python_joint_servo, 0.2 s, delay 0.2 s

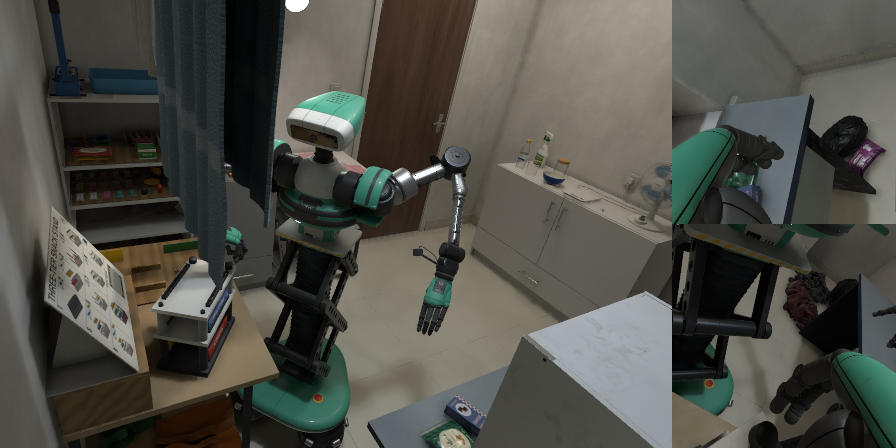R joints 87 45 -78 98 123 -94 -84, 391 -113 262, 1 1 -100, -76 65 0, 31, tips 15 24 125, 24 70 125, 6 69 126, -10 41 64, -21 39 59. L joints 61 147 -99 135 113 -20 -32, 171 482 151, -5 0 -100, -100 -1 5, 96, tips 15 12 123, 21 -106 124, 4 -106 125, -13 -107 122, -28 -104 102. Torso joints 313. Base. Camera 1298 556 1014, -83 -31 -47, -41 90 13
right.servo_j([1.518, 0.790, -1.363, 1.702, 2.153, -1.643, -1.464])
right.gripper.move(0.031)
right.move_thumb(0.015, 0.024, 0.125)
right.move_index(0.024, 0.070, 0.125)
right.move_middle(0.006, 0.069, 0.126)
right.move_ring(-0.010, 0.041, 0.064)
right.move_little(-0.021, 0.039, 0.059)
left.servo_j([1.069, 2.561, -1.733, 2.364, 1.975, -0.346, -0.559])
left.gripper.move(0.096)
left.move_thumb(0.015, 0.012, 0.123)
left.move_index(0.021, -0.106, 0.124)
left.move_middle(0.004, -0.106, 0.125)
left.move_ring(-0.013, -0.107, 0.122)
left.move_little(-0.028, -0.104, 0.102)
torso.move(0.313)
base.move(0.000, 0.000, 0.000)

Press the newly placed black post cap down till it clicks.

right.servo_j([1.524, 0.785, -1.367, 1.698, 2.154, -1.649, -1.462])
right.gripper.move(0.023)
right.move_thumb(0.015, 0.029, 0.125)
right.move_index(0.024, 0.066, 0.125)
right.move_middle(0.007, 0.064, 0.126)
right.move_ring(-0.010, 0.040, 0.066)
right.move_little(-0.021, 0.039, 0.060)
left.servo_j([1.071, 2.562, -1.732, 2.363, 1.977, -0.349, -0.560])
